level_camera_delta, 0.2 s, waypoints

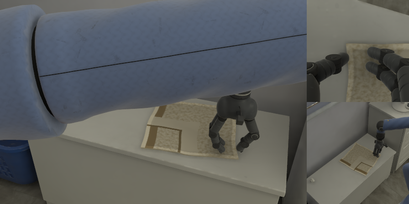R 234 622 760, 0 100 0, -98 0 18, 32, tips 0 -28 176, 15 26 178, -15 26 178. Camera 1120, 0 53 85, 100 0 0

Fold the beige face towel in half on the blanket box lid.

R500506500500500500501t500500500i500500500m500500500
